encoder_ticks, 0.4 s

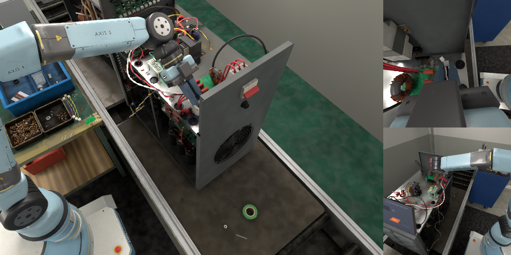R joints -16 13 -11 96 -47 70 98, 779 -89 548, 18 -70 -69, -97 -23 -2, 12. Camera 514 -516 1184, 27 46 -84, 86 -51 -1
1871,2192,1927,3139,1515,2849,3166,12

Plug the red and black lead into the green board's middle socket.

1889,2126,1947,3187,1582,2791,3028,0
